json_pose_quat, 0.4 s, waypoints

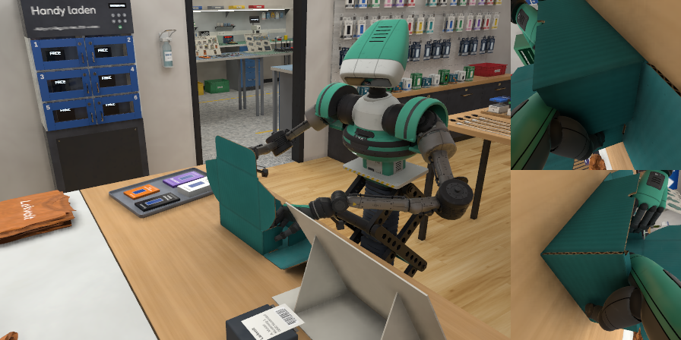R 593 -113 31, 61 1 -79, 0 100 0, 5, tips 14 36 124, 21 56 124, 4 57 124, -13 57 121, -27 58 110. L 610 127 43, 85 2 -53, -3 100 -1, 0, tips 12 -38 123, 20 -53 125, 3 -52 125, -13 -51 122, -28 -51 110. Base. Camera 1304 1066 706, -52 -78 -35, -83 56 -2
{"right": {"position": [0.593, -0.113, 0.031], "rotation": [0.325, -0.001, 0.946, 0.003], "gripper": 0.005, "thumb": [0.014, 0.036, 0.124], "index": [0.021, 0.056, 0.124], "middle": [0.004, 0.057, 0.124], "ring": [-0.013, 0.057, 0.121], "little": [-0.027, 0.058, 0.110]}, "left": {"position": [0.610, 0.127, 0.043], "rotation": [0.486, -0.013, 0.874, 0.003], "gripper": 0.000, "thumb": [0.012, -0.038, 0.123], "index": [0.020, -0.053, 0.125], "middle": [0.003, -0.052, 0.125], "ring": [-0.013, -0.051, 0.122], "little": [-0.028, -0.051, 0.110]}, "base": [0.000, 0.000, 0.000]}

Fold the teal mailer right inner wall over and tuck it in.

{"right": {"position": [0.596, -0.114, 0.008], "rotation": [0.327, -0.007, 0.945, 0.007], "gripper": 0.000, "thumb": [0.016, 0.053, 0.118], "index": [0.020, 0.051, 0.122], "middle": [0.004, 0.055, 0.123], "ring": [-0.013, 0.056, 0.121], "little": [-0.027, 0.056, 0.110]}, "left": {"position": [0.614, 0.130, 0.025], "rotation": [0.510, -0.011, 0.860, 0.002], "gripper": 0.001, "thumb": [0.016, -0.049, 0.120], "index": [0.020, -0.048, 0.123], "middle": [0.004, -0.047, 0.123], "ring": [-0.013, -0.049, 0.121], "little": [-0.027, -0.049, 0.109]}}
